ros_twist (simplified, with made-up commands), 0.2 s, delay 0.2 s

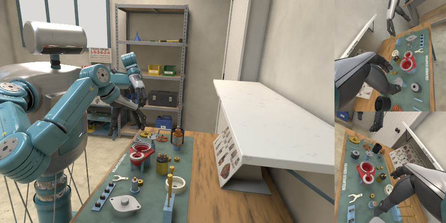R 452 -146 1037, 0 0 -100, 71 71 0, 96, tips 15 -12 123, 21 106 124, 4 106 125. L 406 138 1057, 0 0 -100, -71 70 0, 52, tips 15 -13 125, 21 -80 125, 4 -80 125. Base. Camera 689 -817 1327, -13 95 -30, 99 15 4

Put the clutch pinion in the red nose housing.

right_twist: {linear: {x: 0.000, y: 0.000, z: 0.000}, angular: {x: 0.00, y: 0.00, z: 0.00}}
right_gripper: {position: 0.096}
right_thumb: {thumb_x: 0.000, thumb_y: 0.000, thumb_z: 0.000}
right_index: {index_x: 0.000, index_y: 0.000, index_z: 0.000}
right_middle: {middle_x: 0.000, middle_y: 0.000, middle_z: 0.000}
left_twist: {linear: {x: 0.000, y: 0.000, z: -0.088}, angular: {x: 0.00, y: 0.00, z: -0.34}}
left_gripper: {position: 0.052}
left_thumb: {thumb_x: 0.000, thumb_y: 0.000, thumb_z: 0.000}
left_index: {index_x: 0.000, index_y: 0.000, index_z: 0.000}
left_middle: {middle_x: 0.000, middle_y: 0.000, middle_z: 0.000}
cmd_vel: {linear: {x: 0.000, y: 0.000}, angular: {z: 0.00}}
